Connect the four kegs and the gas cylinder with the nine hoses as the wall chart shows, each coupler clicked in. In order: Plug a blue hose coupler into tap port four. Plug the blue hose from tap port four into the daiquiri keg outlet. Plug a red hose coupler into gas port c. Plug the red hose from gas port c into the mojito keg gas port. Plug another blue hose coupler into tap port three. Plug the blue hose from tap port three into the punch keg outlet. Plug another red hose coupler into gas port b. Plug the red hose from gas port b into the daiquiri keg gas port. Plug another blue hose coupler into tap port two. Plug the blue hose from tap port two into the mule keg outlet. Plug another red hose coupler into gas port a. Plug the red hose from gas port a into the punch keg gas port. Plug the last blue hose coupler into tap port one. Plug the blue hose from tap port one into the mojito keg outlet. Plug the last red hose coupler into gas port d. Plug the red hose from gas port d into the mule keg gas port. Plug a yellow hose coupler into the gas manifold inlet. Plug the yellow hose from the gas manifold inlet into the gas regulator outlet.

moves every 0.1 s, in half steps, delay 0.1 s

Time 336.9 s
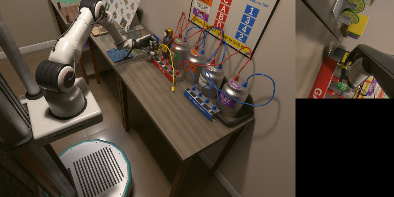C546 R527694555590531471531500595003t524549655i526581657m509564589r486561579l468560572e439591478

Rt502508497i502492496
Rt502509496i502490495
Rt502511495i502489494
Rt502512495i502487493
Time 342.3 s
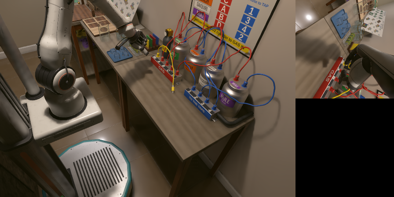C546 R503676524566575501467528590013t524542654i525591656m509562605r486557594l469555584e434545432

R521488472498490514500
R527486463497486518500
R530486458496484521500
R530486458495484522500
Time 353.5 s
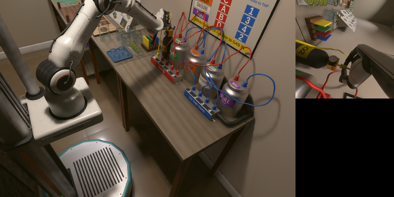C546 R546651576579537549450494586003t525549654i526582656m509564589r486561579l469560572e457568452

hold
hold
hold
R499504496t503513494i502490496
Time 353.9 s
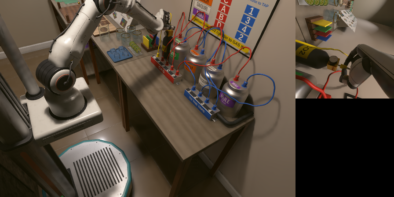C546 R546652576579537549450494586003t524549654i526582656m509564589r486561579l469560572e457568452

R499508496t503514493i502489495
R501510494t503515493i502488495
R501512494
R501512494
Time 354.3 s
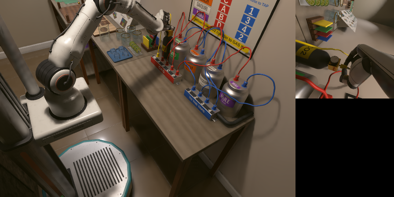C546 R546653576579537549450494586002t524550653i526582656m509564589r486561579l469560572e457569452

R501516494
R502520493
R502522493
R502526493
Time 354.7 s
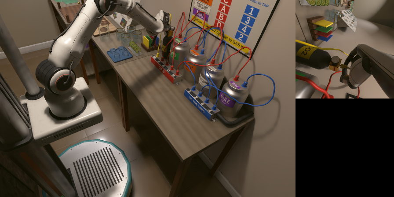C546 R546654576579537549450494586001t523551653i526582656m509564589r486561579l469560572e458569452

R501528492
hold
hold
Rt506513495i503486494
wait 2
R502510496t503506498i501493497
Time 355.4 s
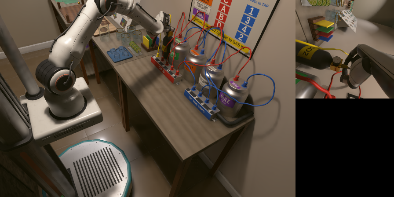C546 R546655576579537549450494586001t523551653i526582657m509564589r486561579l469560572e458570453

R502502499t499500500i499500500
R497500497t499499500i499501500
R495498494t500499500
R484494487t501498500i500501500
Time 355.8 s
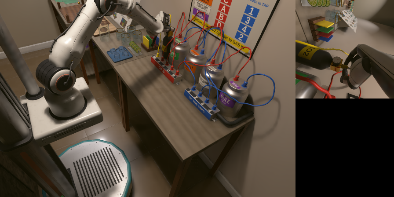C546 R546655576579538548450494586004t522549653i525585657m509564589r486561579l469560572e458569452

R471490480t501497499i500502499
R459486471t500491501i499509499m500498506r500498505l501498505
R454488465t500487501i498514499m500499508l500498505
R449488449t499483509i497517505m499500508r500496506l501497508
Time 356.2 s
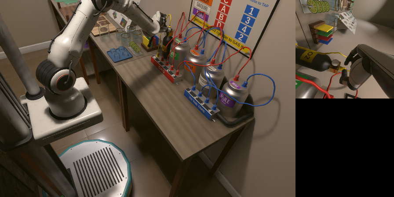C546 R538653570579537549450494586016t522541654i524593656m509562594r486559583l469558576e453563449

R446486430t498486512i498511508m499500509r500499507l500499505
R446486420t496492509m500499507l500500504
R448486419t498497504i499504506m500499506r500500506l501500502
R447488422t499499501r500500503l501500502
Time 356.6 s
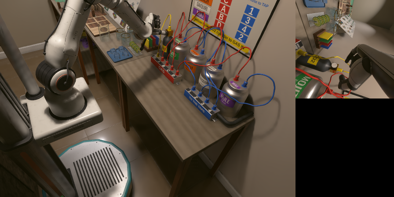C546 R526651555579537549449494586035t519527665i522605665m509562604r486558591l469557581e446552439

R447488422r500500503l501500502
R447488422t501499500r500500502l500500502
R448486419t502499500l500499502
R448486419
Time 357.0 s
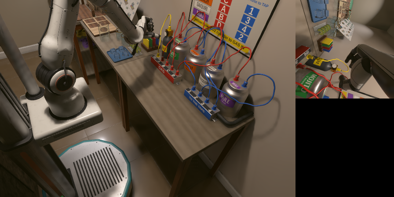C546 R514649538579537549449494586037t521526665i521607667m509562605r486557594l469556584e437544428

R448486419l501499501
R446488420
R450488425
R468492451
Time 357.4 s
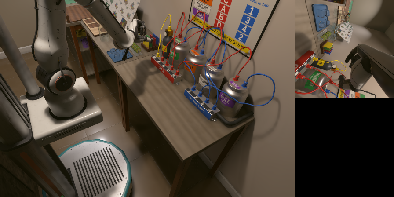C546 R502646522579537549449494586038t521526665i521607667m509562605r486557594l470555585e427538416

hold
hold
hold
hold
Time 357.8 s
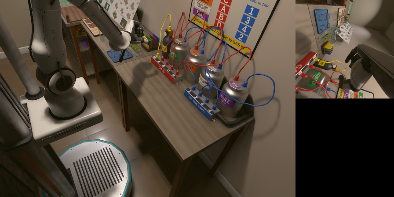C546 R501646520579537549450494586038t521526665i521607667m509562605r486557594l470555585e426538414

hold
hold
hold
hold
